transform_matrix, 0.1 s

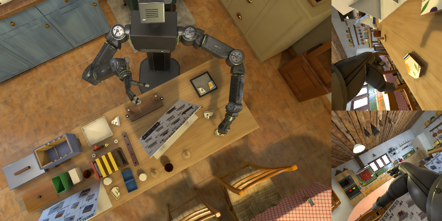R 489 -23 1331, 37 92 -11, 90 -32 29, 81, tips 13 -10 103, 18 89 104, 3 90 105, -11 90 102, -24 88 86. L 633 488 937, 61 37 -70, -52 86 0, 31, tips 13 -10 104, 13 -69 105, 5 -36 62, -9 -34 56, -18 -33 49. Base. Camera 722 93 2203, -17 -1 -98, -4 100 0
right matrix: -0.232 0.900 0.368 0.489 0.209 -0.324 0.923 -0.023 0.950 0.291 -0.113 1.331; gripper: 0.081; thumb: 0.013 -0.010 0.103; index: 0.018 0.089 0.104; middle: 0.003 0.090 0.105; ring: -0.011 0.090 0.102; little: -0.024 0.088 0.086
left matrix: -0.604 -0.516 0.607 0.633 -0.361 0.857 0.368 0.488 -0.710 0.003 -0.704 0.937; gripper: 0.031; thumb: 0.013 -0.010 0.104; index: 0.013 -0.069 0.105; middle: 0.005 -0.036 0.062; ring: -0.009 -0.034 0.056; little: -0.018 -0.033 0.049
base: 0.000 0.000 0.000

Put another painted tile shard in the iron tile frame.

right matrix: -0.233 0.900 0.369 0.489 0.208 -0.325 0.923 -0.023 0.950 0.292 -0.112 1.331
left matrix: -0.614 -0.326 0.718 0.624 -0.213 0.945 0.247 0.482 -0.760 -0.001 -0.650 0.924; index: 0.014 -0.069 0.105; ring: -0.009 -0.034 0.055; little: -0.018 -0.033 0.050
